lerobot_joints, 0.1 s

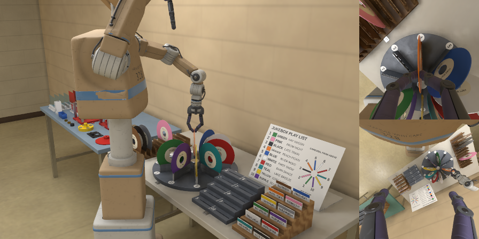R joints 160 -19 -123 50 60 106 -153, 236 57 790, 14 0 -99, 0 100 0, 126, tips 0 -74 146, 0 74 147. L joints 69 52 -105 74 -59 -3 -68, 345 452 191, -6 1 -100, 100 -1 -6, 0, tips 0 7 145, 0 -6 146. Torso joints 736. Base. Camera 237 -1470 880, 1 95 -31, 100 -2 -1
{"right_j1.pos": 159.8, "right_j2.pos": -18.9, "right_j3.pos": -122.9, "right_j4.pos": 50.4, "right_j5.pos": 60.0, "right_j6.pos": 106.3, "right_j7.pos": -153.1, "right_grip.pos": 100, "right_thumb_x.pos": 0.0, "right_thumb_y.pos": -74.4, "right_thumb_z.pos": 146.1, "right_index_x.pos": 0.0, "right_index_y.pos": 73.6, "right_index_z.pos": 146.7, "left_j1.pos": 68.9, "left_j2.pos": 52.4, "left_j3.pos": -105.3, "left_j4.pos": 74.4, "left_j5.pos": -59.2, "left_j6.pos": -3.2, "left_j7.pos": -68.1, "left_grip.pos": 0, "left_thumb_x.pos": 0.0, "left_thumb_y.pos": 6.8, "left_thumb_z.pos": 145.4, "left_index_x.pos": 0.0, "left_index_y.pos": -5.9, "left_index_z.pos": 146.4, "t1.pos": 736.2, "forward.pos": 0.0, "left.pos": 0.0, "turn_left.pos": 0.0}

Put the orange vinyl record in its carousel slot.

{"right_j1.pos": 159.7, "right_j2.pos": -18.9, "right_j3.pos": -122.9, "right_j4.pos": 50.3, "right_j5.pos": 59.9, "right_j6.pos": 106.4, "right_j7.pos": -153.2, "right_grip.pos": 100, "right_thumb_x.pos": 0.0, "right_thumb_y.pos": -74.4, "right_thumb_z.pos": 146.1, "right_index_x.pos": 0.0, "right_index_y.pos": 73.6, "right_index_z.pos": 146.8, "left_j1.pos": 68.8, "left_j2.pos": 52.2, "left_j3.pos": -105.3, "left_j4.pos": 74.0, "left_j5.pos": -59.1, "left_j6.pos": -3.1, "left_j7.pos": -68.2, "left_grip.pos": 0, "left_thumb_x.pos": 0.0, "left_thumb_y.pos": 7.8, "left_thumb_z.pos": 145.5, "left_index_x.pos": 0.0, "left_index_y.pos": -7.0, "left_index_z.pos": 146.4, "t1.pos": 736.2, "forward.pos": 0.1, "left.pos": -0.1, "turn_left.pos": 0.0}
